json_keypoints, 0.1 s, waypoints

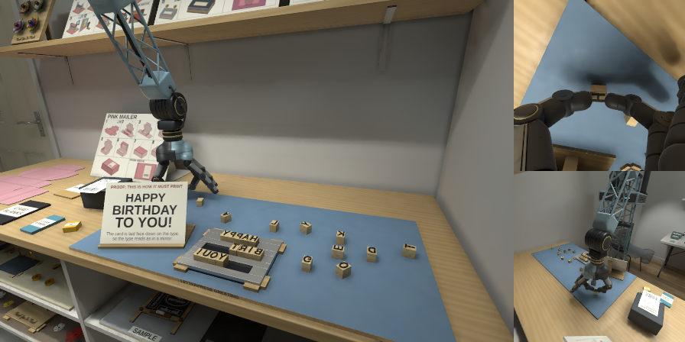R 744 276 42, 0 0 -100, 41 -91 0, 16, tips 0 -22 158, 30 114 166, 0 17 160, -30 114 165. Camera 16 -167 374, 92 23 -31, 23 -97 -3
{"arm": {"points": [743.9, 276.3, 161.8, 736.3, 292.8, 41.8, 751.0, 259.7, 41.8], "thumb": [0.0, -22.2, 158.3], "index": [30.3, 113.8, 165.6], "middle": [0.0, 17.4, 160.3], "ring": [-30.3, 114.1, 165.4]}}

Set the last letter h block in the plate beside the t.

{"arm": {"points": [743.8, 256.1, 193.5, 739.2, 265.8, 73.5, 747.9, 246.3, 73.5], "thumb": [0.0, -20.9, 157.4], "index": [30.3, 113.7, 165.7], "middle": [0.0, 15.1, 158.9], "ring": [-30.3, 114.5, 164.8]}}
